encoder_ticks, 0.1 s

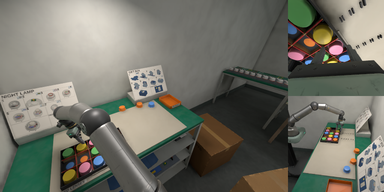R joints -14 54 11 61 -22 78 -31, 647 165 85, -11 -28 -95, 87 -50 5, 65. Torso joints 474. Base. Camera 9 103 708, 73 -45 -52, -52 -85 0
1883,2667,2170,2745,1798,2940,1696,65,474,0,0,2048

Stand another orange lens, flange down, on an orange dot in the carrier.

1901,2678,2164,2728,1747,2926,1588,80,474,0,0,2048
